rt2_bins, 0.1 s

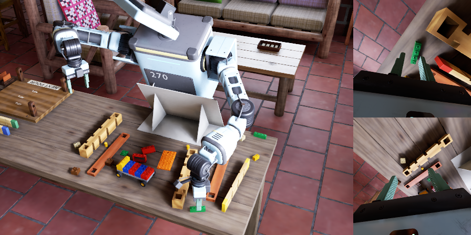R 385 -336 310, 1 -2 -100, -88 47 -2, 75. L 616 361 54, 1 0 -100, -90 -44 -1, 34. Base. Camera 1609 741 1244, -74 -34 -58, -41 91 -2

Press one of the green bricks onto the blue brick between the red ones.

0 128 128 128 128 128 128 82 128 128 128 128 128 128 176 128 128 128
